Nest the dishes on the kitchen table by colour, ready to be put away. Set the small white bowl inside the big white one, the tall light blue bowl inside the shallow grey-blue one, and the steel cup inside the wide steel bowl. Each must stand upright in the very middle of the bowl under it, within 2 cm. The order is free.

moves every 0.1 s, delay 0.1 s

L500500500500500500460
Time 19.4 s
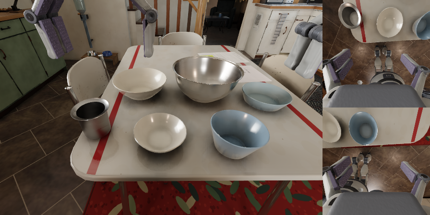C538 R565526299500600500600500495120e604495251 L479522308500600500600500495120e426490275

L499506500501497499460
L499515499503493496460
L498527498506487493500
L497537498507482489500e463517496
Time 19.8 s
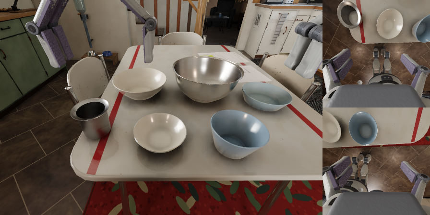C538 R565526299500600500600500495120e604495251 L479526308503600503600497501118e423491275

L497545499507478486460e458528499
L498549500507477484460e458531497
L499551500507476483460e462529493
L501551501506476482460e466528491
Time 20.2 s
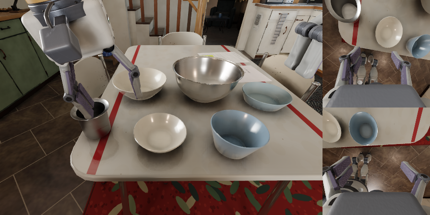C538 R565526299500600500600500495120e604495251 L478544307518597517593478528078e408499274

L503550502504477482465e471528493
L504545504503480482500
L506537504502483484500
L506527504502488488500
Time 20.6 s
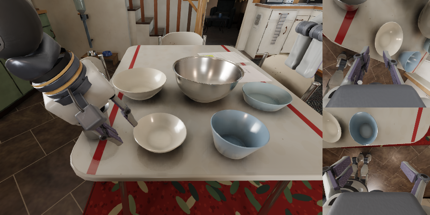C538 R565525299500600500600500495120e604495251 L480563308534589530573455551036e397510271

L505516504501492493500
L502507503
hold
hold
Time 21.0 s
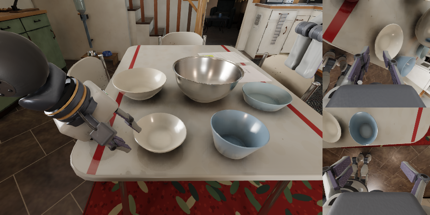C538 R565526299500600500600500495120e604495251 L481569310538586535564449557036e395514271

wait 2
L503508503
L507517506
L510525508
L511526509
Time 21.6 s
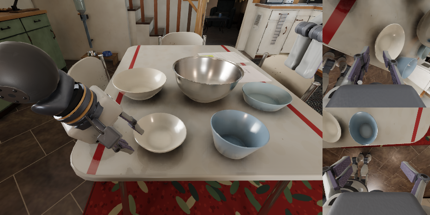C538 R565526299500600500600500495120e604495251 L483573311538586534564449557036e396515273

L510522509
L507517507e507509510
L504509504e503508506
Le499505502
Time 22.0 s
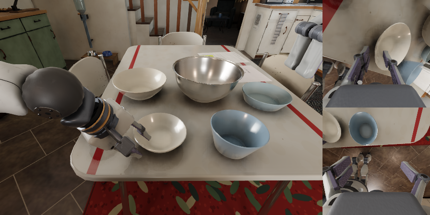C538 R565526299500600500600500495120e604495251 L486581314538586534564449557036e400518278

hold
L500501499500500500464
hold
hold
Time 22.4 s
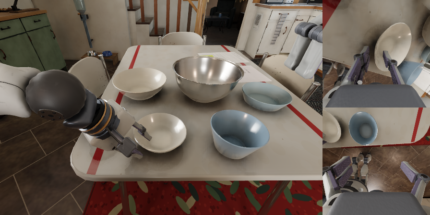C538 R565526299500600500600500495120e604495251 L487581314538586535564449557036e400519279

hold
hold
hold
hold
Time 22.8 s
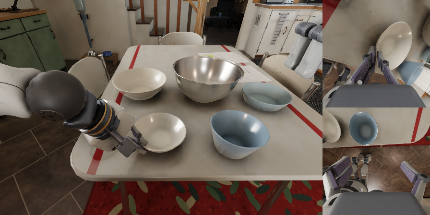C538 R565526299500600500600500495120e604495251 L487582314538586534564449557005e400519279

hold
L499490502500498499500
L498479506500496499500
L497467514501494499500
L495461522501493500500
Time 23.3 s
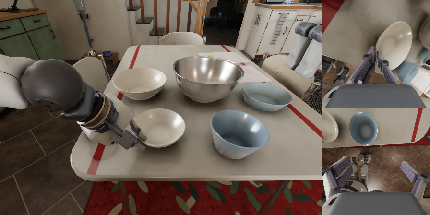C538 R565526299500600500600500495120e604495251 L486577316537586535562449560006e400517278

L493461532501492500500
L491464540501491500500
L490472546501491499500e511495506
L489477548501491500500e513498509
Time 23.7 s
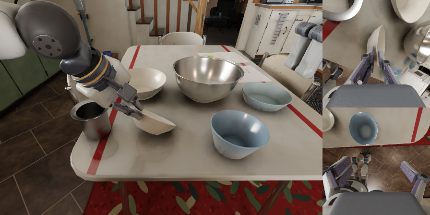C538 R565526299500600500600500495120e604495251 L483562329533586539555449566009e403511277

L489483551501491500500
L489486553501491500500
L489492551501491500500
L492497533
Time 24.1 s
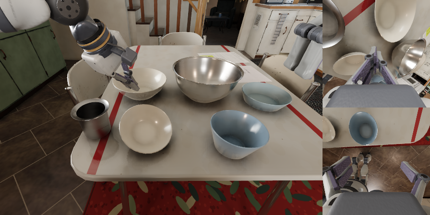C538 R565526300500600500600500495120e604495252 L479555349528586542547449572000e409510281

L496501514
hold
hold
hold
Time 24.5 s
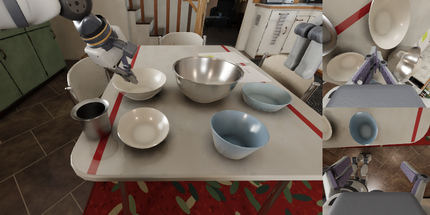C538 R565526300500600500600500495120e604495252 L477555355527586544544449573000e413510284

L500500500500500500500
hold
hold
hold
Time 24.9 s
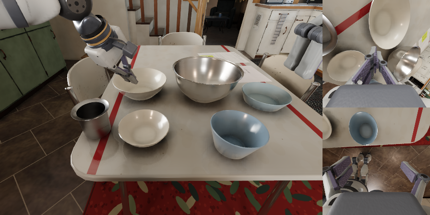C538 R565526300500600500600500495120e604495252 L477555355527586544544449573000e413510284

L497497491500501500536
L494495481500502500500
L491496467500504500500
L490501458499505500500
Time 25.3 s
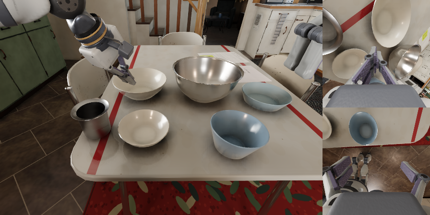C538 R565526300500600500600500495120e604495252 L476554350528586544546448572000e410510282

L490507451499505500500e469504478
L490511448499506500500e469508477
L491515448499506500500e471510477
L492519449499506501500e475511479
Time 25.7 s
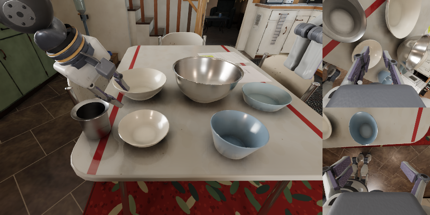C538 R565526300500600500600500495120e604495251 L472556331531585542551448568036e398510273

L494523455499506501500
L497525461499505500500
L500525475498504500500
L502520487498503500500
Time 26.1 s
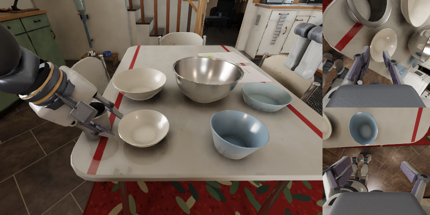C538 R565526300500600500600500495120e604495252 L470565314533585541555447565036e389515265

L502513496
L501505499
hold
hold
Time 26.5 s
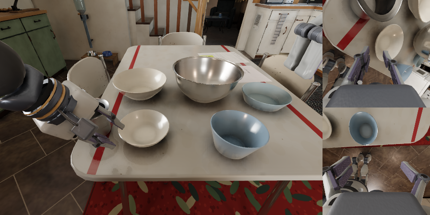C538 R565526300500600500600500495120e604495252 L471569312534586538557449564036e389517265

L503508503
L507517507
L510524510
L510525511
L509522509
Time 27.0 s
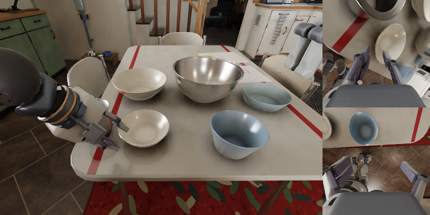C538 R565526300500600500600500495120e604495251 L473575315534586538557449565036e391518269

L507517508
L504509504
hold
L500500500
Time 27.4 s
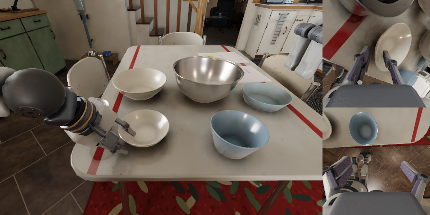C538 R565526300500600500600500495120e604495251 L476582318534586538557449564036e394520273

L500500500501500500464
hold
hold
hold
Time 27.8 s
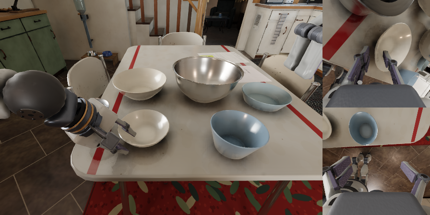C538 R565526300500600500600500495120e604495251 L476582318534586539557448564036e394520273

hold
hold
hold
hold
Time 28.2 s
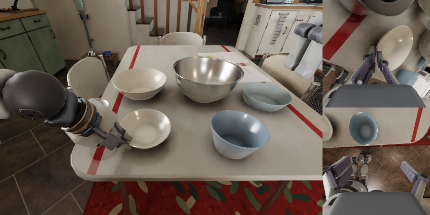C538 R565526300500600500600500495120e604495251 L476582318534586539557448564004e394520273

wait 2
L499489502
L499476505500499500500
L499462514500497500500e503488498
L498456524501496500500
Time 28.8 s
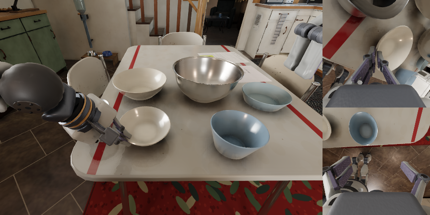C538 R565526300500600500600500495120e604495251 L476578318534586538557449565004e394518272

L496456537501496499500
L495462546501496499500
L495472552501496499500
L495478556502496499500e521498517
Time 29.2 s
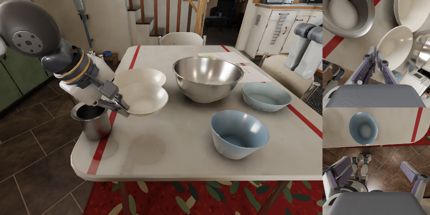C538 R565526300500600500600500495120e604495252 L475562331532587538554450568004e399513274

L494485559503495500500e524503520
L494492560503495500500
L494500560503495500500
L494506560502495499500
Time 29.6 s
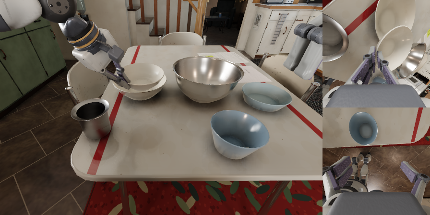C538 R565526300500600500600500495120e604495251 L473556353530587540550450571004e409512282

L495517554502495500500
L496525547502496500500
L498527532503496501500
L499523518
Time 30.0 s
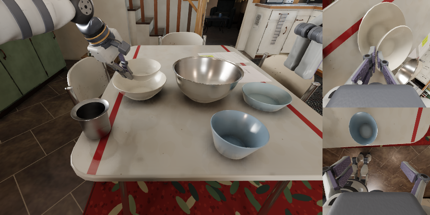C538 R565526300500600500600500495120e604495251 L471561375528587541546450573004e424518291

L500514507
hold
hold
L499500500
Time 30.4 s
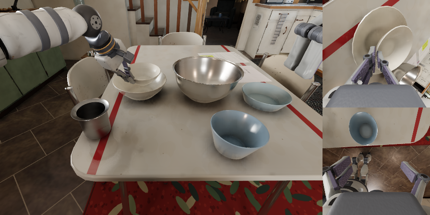C538 R565526300500600500600500495120e604495251 L471568379526586544545449573004e427521293

hold
L498505501500500498500
L497515502498500497500
L496524503496500497500e503517504
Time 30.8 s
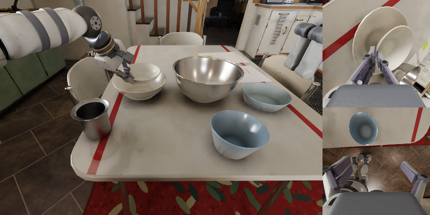C538 R565526300500600500600500495120e604495251 L471568379527586544545449573004e427522293

L497526503497499498500e503518505
L498522502499499499500
L499515500
L500509499
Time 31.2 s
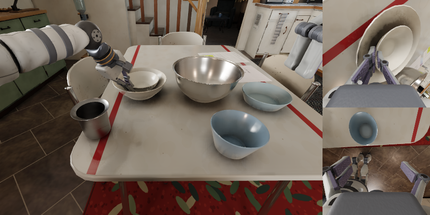C538 R565526299500600500600500495120e604495251 L469578380529587540543451576004e428528294

hold
L500500500
hold
hold
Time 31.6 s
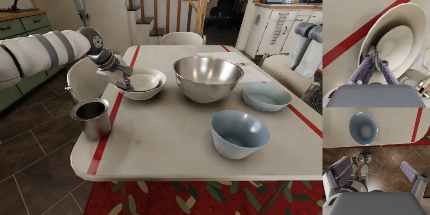C538 R565526299500600500600500495120e604495251 L469580380529587540543451576004e427529295

L500500500500500500510
L500500500500500500506
hold
hold
hold
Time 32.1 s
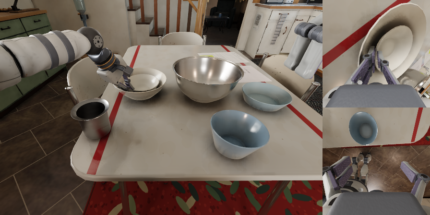C538 R565526299500600500600500495120e604495251 L470580380529587540543451576011e428529295

hold
L497497498
L494488494
L490477489
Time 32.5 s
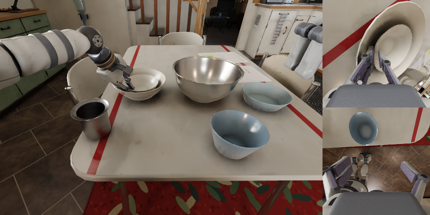C538 R565526299500600500600500495120e604495251 L469579380529587540543451576012e427529294

L487468485
L479464482
L469465479e467484482
L459469478e463491479
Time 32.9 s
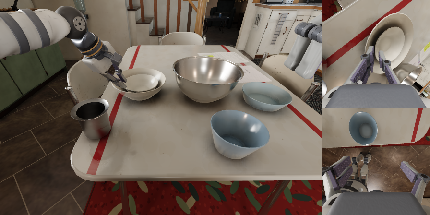C538 R565526299500600500600500495120e604495251 L462567374529587540543451576012e419521290

L452474478
L449479479
L448481479
L447482479
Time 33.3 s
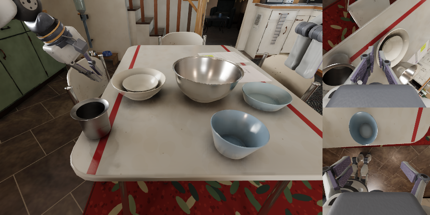C538 R565526299500600500600500495120e604495251 L444557365529587541543450576012e404518281

L447482479
L448482480
L448482480e481502480
L449482480e484502483
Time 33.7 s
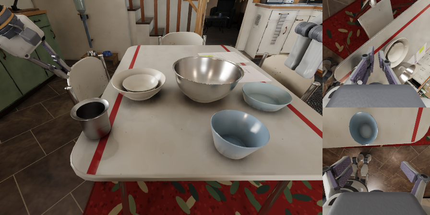C538 R565526299500600500600500495120e604495251 L424549357529587540543450576012e393517271

L450483481e487502485
L457486484
L467489488
L480494492
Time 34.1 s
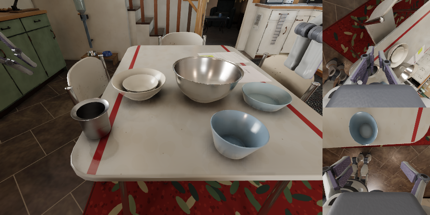C538 R565526300500600500600500495120e604495252 L406543350529587540543450576012e388518265

L490497496
hold
hold
hold
R501509501502506502460e507508500
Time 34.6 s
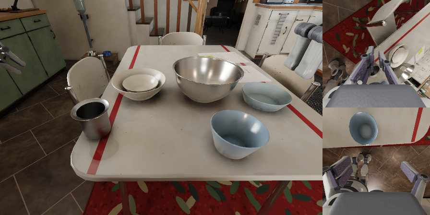C538 R565526299500600500600500495120e604495251 L402542349529587540543451576012e387518263

R502519502503512504460e515517499
R504532504505519506460e523528497
R503539506506525508460e525532494
R502545507506528510460e526537492
